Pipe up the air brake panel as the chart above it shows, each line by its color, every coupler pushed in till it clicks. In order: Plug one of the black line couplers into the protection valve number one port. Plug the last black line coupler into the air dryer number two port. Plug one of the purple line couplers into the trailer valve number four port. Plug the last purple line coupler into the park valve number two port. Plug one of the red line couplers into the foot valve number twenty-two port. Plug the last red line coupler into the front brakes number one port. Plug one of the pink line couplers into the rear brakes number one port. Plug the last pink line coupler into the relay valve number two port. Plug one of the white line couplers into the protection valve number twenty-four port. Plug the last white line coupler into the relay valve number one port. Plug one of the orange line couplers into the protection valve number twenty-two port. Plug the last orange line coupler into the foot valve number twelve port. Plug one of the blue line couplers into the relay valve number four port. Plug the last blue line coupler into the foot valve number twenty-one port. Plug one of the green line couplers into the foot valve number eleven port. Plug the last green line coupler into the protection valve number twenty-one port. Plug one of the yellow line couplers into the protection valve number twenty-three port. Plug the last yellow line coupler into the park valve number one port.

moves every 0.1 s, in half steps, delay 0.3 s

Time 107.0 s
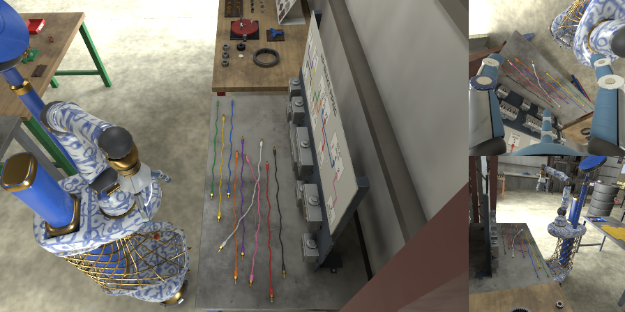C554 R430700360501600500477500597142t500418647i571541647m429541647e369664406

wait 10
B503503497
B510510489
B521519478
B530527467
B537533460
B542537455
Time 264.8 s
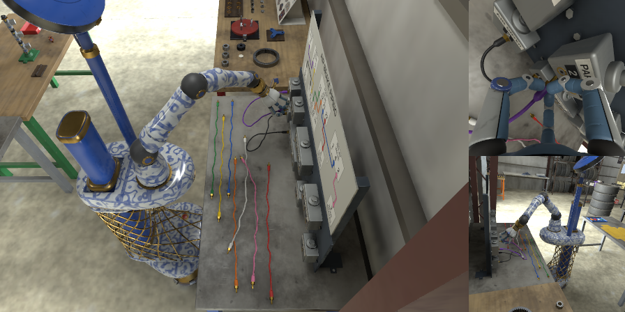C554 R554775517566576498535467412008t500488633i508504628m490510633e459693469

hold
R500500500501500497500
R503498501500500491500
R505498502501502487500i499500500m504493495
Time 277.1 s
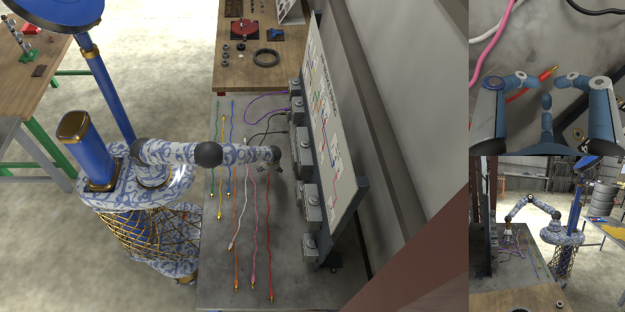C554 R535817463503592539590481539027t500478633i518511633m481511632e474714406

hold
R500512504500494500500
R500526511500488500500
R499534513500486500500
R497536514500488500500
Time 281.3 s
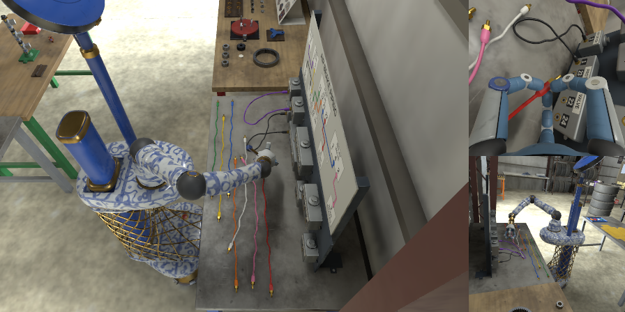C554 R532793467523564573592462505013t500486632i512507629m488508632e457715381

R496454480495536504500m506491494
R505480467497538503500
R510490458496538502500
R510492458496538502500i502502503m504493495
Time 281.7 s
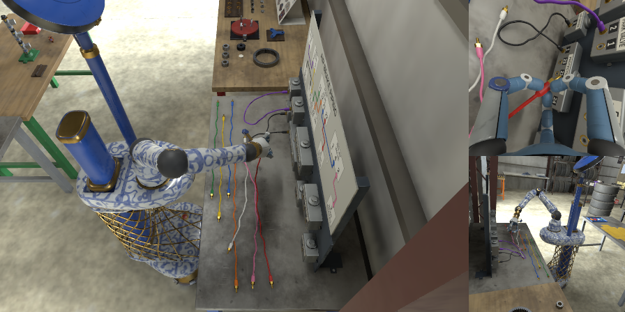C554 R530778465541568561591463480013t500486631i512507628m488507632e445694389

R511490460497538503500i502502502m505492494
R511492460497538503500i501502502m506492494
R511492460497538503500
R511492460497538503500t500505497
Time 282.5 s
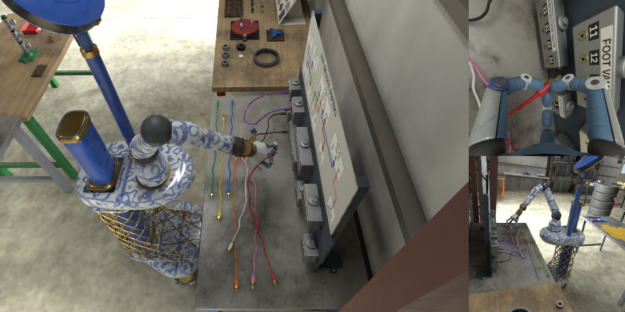C554 R535775446563572528568466435012t500486631i512507628m488507632e437677408

R515494459496538506500
R523494464497536503500
R539502470496530502500
R556512478496520502500
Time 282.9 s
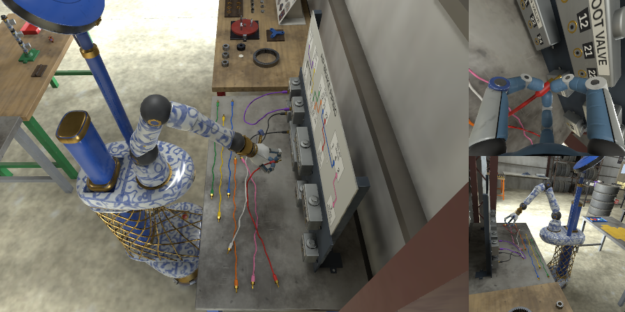C554 R538773437566575509549468419012t500486631i512508629m488507632e437672424

R554516489498510501500
R541516495
R521508498
R507502501498500501500t500504498i503501502m505493495
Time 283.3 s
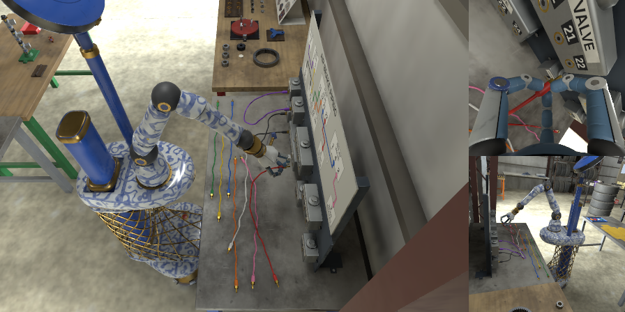C554 R549775432566575499535468412012t500486631i512508629m488507632e445675436

Rt500503498i504502503m503494496
hold
R502502499i502501501
R511498504500498496500t500503498
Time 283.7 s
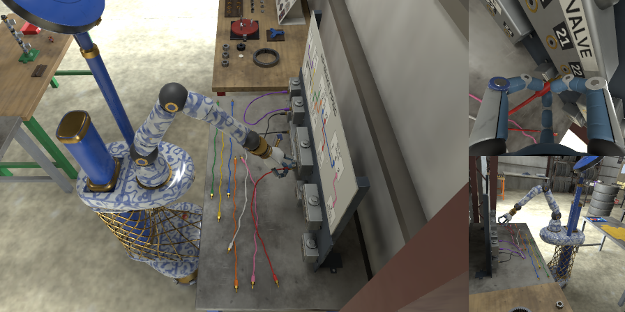C554 R551776432565576498535467412014t500486632i513508630m488507632e447676437

R519496509501496493500
R517498504
R511504500499498498500
R506506498
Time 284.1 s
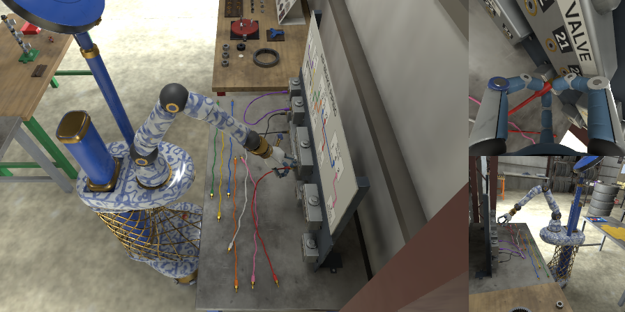C554 R553775433567574499536467413015t500485632i515509631m487507632e448677435

R505506496i499499500m504495497
R507502497
R509498500i499499500m505495496
R509494500501500497500t500505497i499499500m506495495
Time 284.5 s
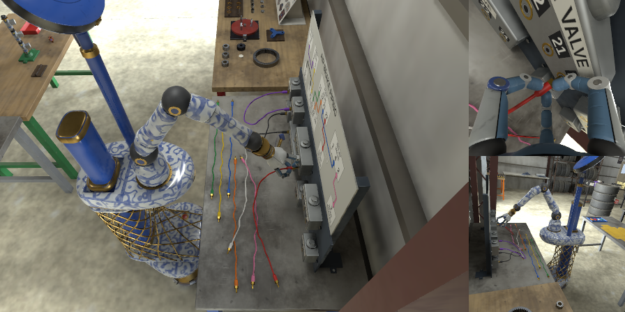C554 R554776432568573500536466413015t500485632i515509630m487506632e450678434

R508492499500502496500m507495495
R506490498500502491500
R504488498500500489500t500507497i501500502m508494495
hold
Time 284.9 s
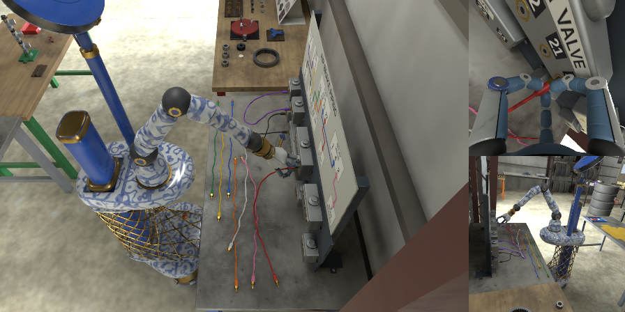C554 R555775432569572499535465413013t500485632i511506628m487506632e450678433

R504494500500500496500t500506497i499499500m508495495
Ri497499499
R504498498500500500500
hold
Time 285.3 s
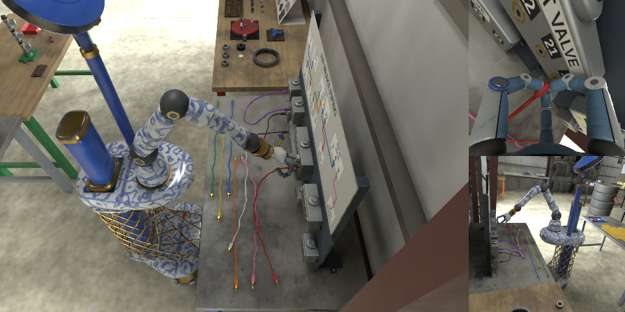C554 R556774432573568499533463413013t500485632i512506630m486506632e449678430

hold
R504500498500500491500t500507495i498499498m511494492
R504500500500500485500t500510494i496497496m513492490
R506498499500500480500i496497496
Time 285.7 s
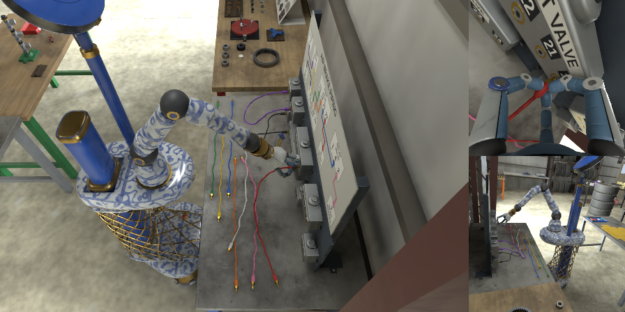C554 R556774432573569499533464413011t500485632i510506629m487506632e449678430

R509496500500500480500i497498498m513491490
R511494500501500482500m512491491
R511494500500500485500
R507498501500500489500i500500501
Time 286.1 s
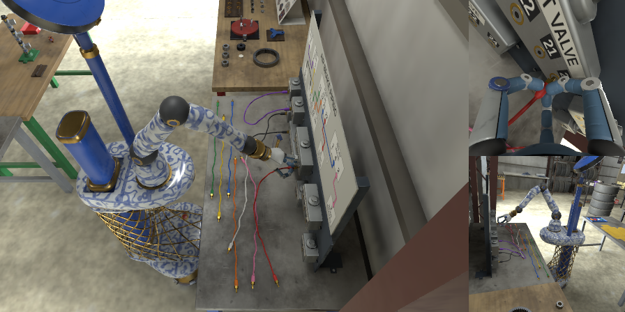C554 R556774432580559499528460413008t500486632i506503625m487507632e449679422

hold
hold
R500498500500500496500t500507496m510493493
R496500500499500494500t500502499m504497498
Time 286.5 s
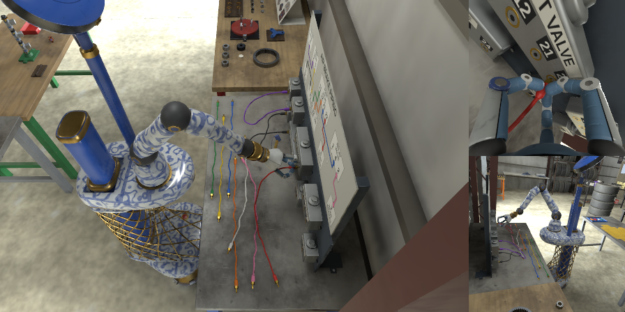C554 R557773432584553498525458413008t500486632i506503625m487507632e450681419

R487504501499500494500t500499500m499500500
R479506502499500494500t500498500i501501500
R477508501501500493500t500498499i502501499m497500499
R478508501t500497499i502501499m497500499
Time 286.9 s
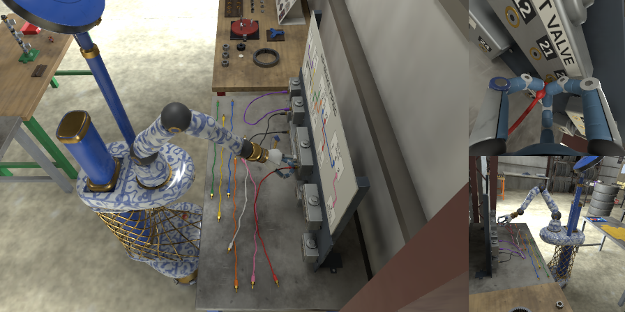C554 R556773432586550498524456413008t500486632i506503626m488509633e450681418

R487506501501500497500t500497500i502501499
R496500500i503502501
Ri505503504
Rt500503501i504503507m502499501
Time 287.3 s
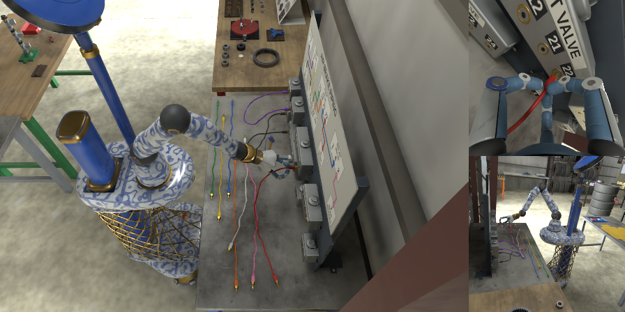C554 R552775432588547498522456413015t500482632i509505626m484509632e449681417

Rt500505501i501501506m504498501
Rt500505500m504498500
Rt500505500i496498501m505497500
Rt500505500i496497500m505497500
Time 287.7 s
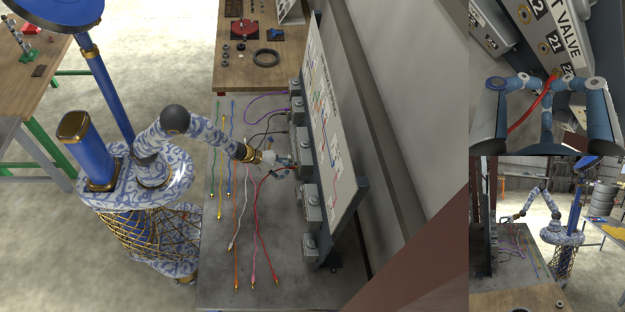C554 R552775432588547498522456413016t500484633i513508632m485509633e449681417

Rt500505500i500500499m505497500
Rt500505500i500500499m506497499
Rt500506499m501499499
Rt500504497i493496497m507496495
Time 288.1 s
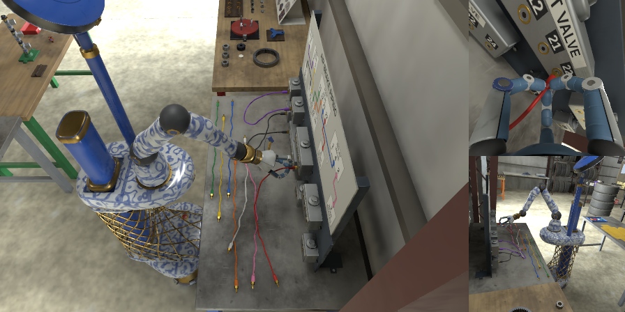C554 R552775432588547498522456413008t500490633i512507633m489506634e449681417

Rt500504496i493496496
hold
hold
hold
hold
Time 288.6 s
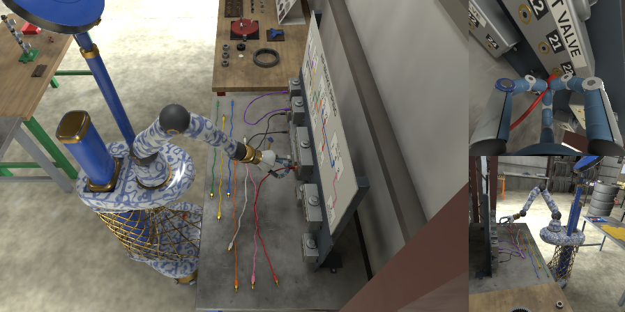C554 R551775432588547498522456413007t500491633i512506633m489506634e449681417

R504500500
R506498499
R508496499
R511496500
R515496500t500506497i492496496m509495495
R520496500
R523498499t500507496i491496495m510494493
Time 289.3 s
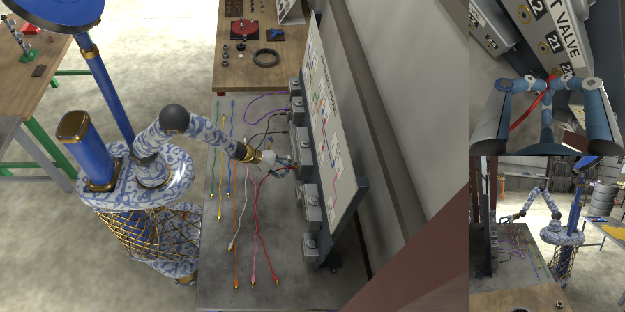C554 R552774432588547498522456413007t500491633i511506633m489506634e449681417

R526500500
R526500500t500508495i490495494m512493492
R529500501
Rt500510494i490495493m514493491
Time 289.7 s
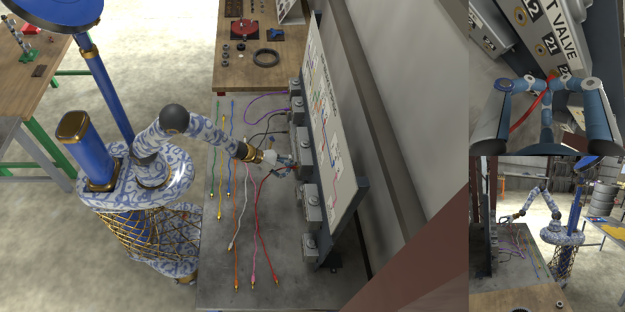C554 R553774432588548498522456413007t500490633i510505632m489506634e450681417

R524502500
R513502501t500512493i489494493m516493490
R503502501
R500504500t500512492i487494491m517492488
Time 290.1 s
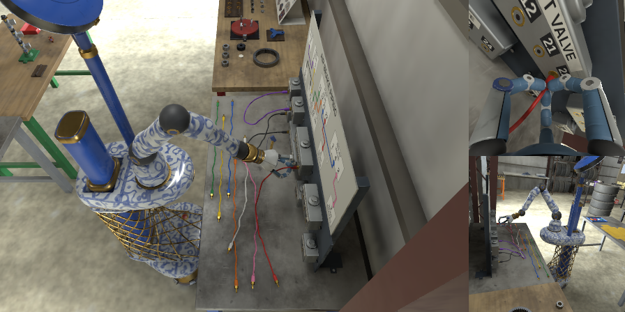C554 R554773432588548498522456413008t500489633i510505631m487505633e450681417

Rt500512491i487493490m518491487
R504502500
Rt500513490i485492489m519490486
hold
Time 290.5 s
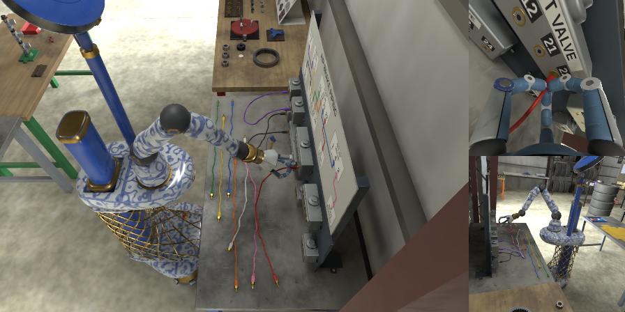C554 R553774432588547498522456413007t500490634i510505632m488506634e450681417

Rt500508493i490495492m514493490
Rt500498497i499500498m504499496
Rt500491499i506504500m496503498
Rt500491500i507505501m495504499
Ri508505502m494505500
Rt500498500i503502501m497502501
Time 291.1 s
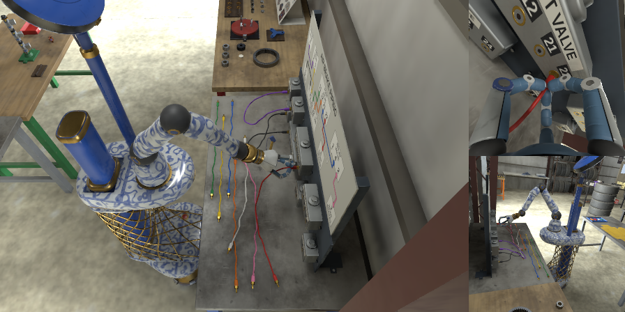C554 R554774432588547498522456413010t500487632i511506631m488506632e450681417

hold
R498500501
R496504500m501500500
R491508500
R494506501500502500500
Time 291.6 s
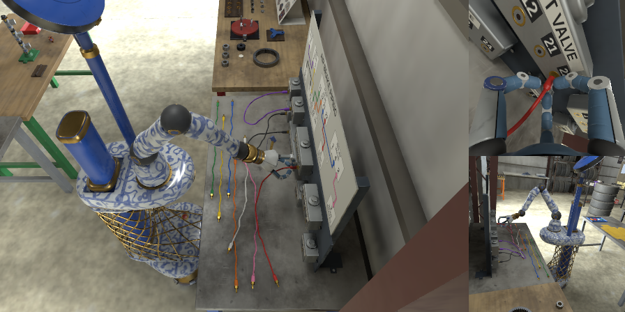C554 R554774432588547498522456413023t500481633i517510632m483510633e450681417

hold
hold
Rt500503500i498499500m502498500
Rt500505500i496498500m504497500
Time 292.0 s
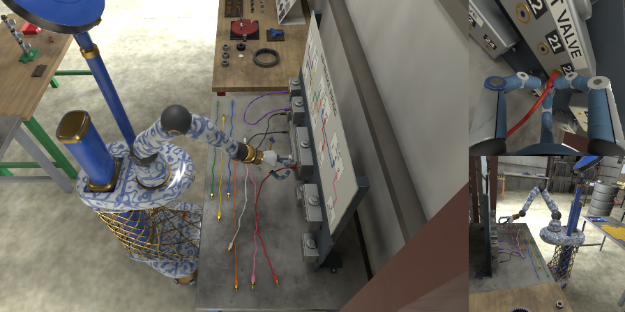C554 R553775432588547498521456413023t500481633i517510632m483510633e450681417

Ri496498500
Rt500504500i501500500m504498500
Rt500504500i501500500m504498500
Rt500504500m504498500
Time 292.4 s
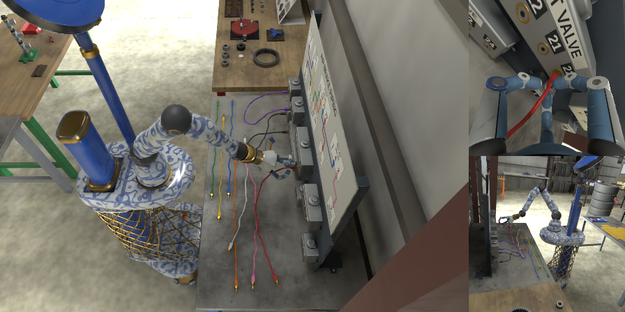C554 R553775432588547498521456413017t500484633i515509633m486508633e450681417

Rt500504500m504497500
Rt500505500m505497500
Rt500505500m505497500
Rt500505500m501499499
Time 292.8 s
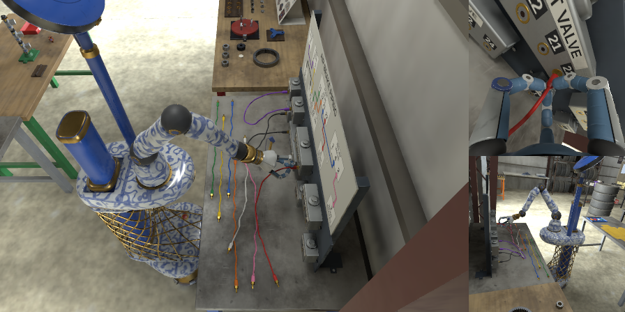C554 R553775432588547498521456413011t500489633i516509633m490506633e450681417

Rt500505496i493496496m508495494
R504500498t500513489i482490487m519488483
Rt500514488i481489485m520487482
Rt500511492i486492490m517489487
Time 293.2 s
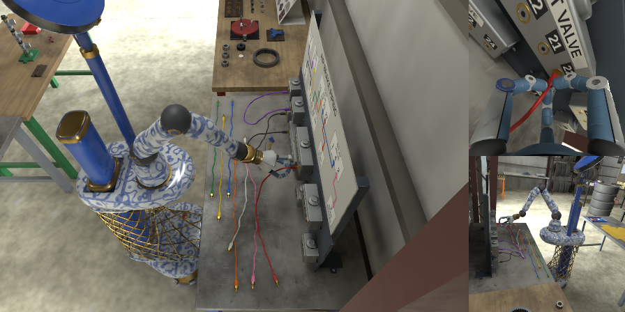C554 R552775432588547498521456413009t500492634i516509633m491507634e450681417

Rt500509493i493496496m514490489
Rm515490489
Rt500510493i492495495m515490488
Rt500511492i491495494m516489487
